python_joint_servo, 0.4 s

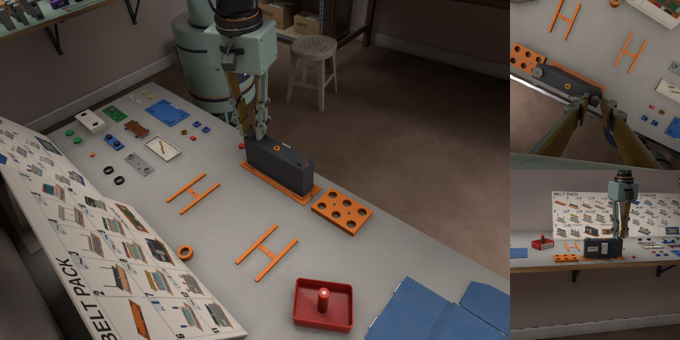R joints 33 32 120 0 28 39, 573 -349 122, 0 0 -100, -95 -33 0, 31. Torso joints 144. Base. Camera 1051 -761 606, -54 46 -71, 71 70 -9
arm.servo_j([0.570, 0.566, 2.093, -0.007, 0.481, 0.676])
arm.gripper.move(0.031)
torso.move(0.144)
base.move(0.000, 0.000, 0.000)

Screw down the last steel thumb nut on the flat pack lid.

arm.servo_j([0.571, 0.565, 2.094, -0.002, 0.479, 0.017])
